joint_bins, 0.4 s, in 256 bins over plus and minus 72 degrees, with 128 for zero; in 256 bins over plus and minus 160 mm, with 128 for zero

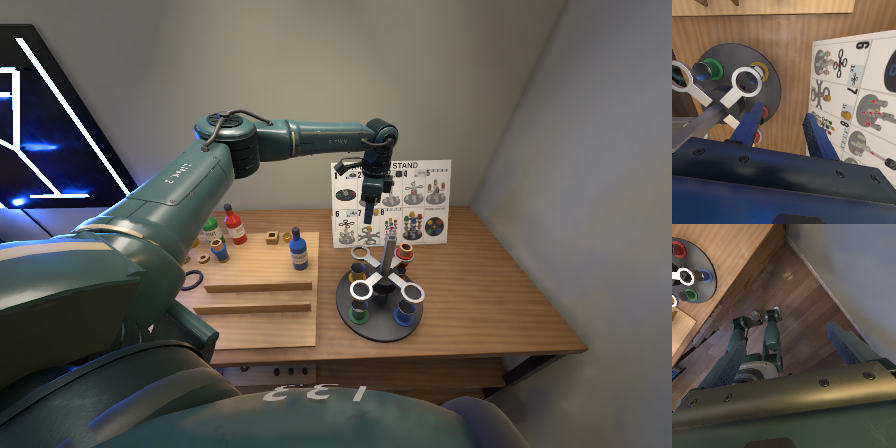R joints -6 126 38 117 -45 96 -136, 310 -278 460, 0 0 -100, 0 -100 0, 110. L joints 96 30 -102 68 -82 85 -36, 578 211 221, 0 2 -100, 95 31 0, 54. Torso joints 439. Base. Head 30 40. Camera 103 43 596, 66 38 -64, 50 -87 0

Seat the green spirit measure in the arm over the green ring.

128 128 128 128 128 128 128 255 131 154 121 144 125 126 117 126 128 128 128 128 128 128
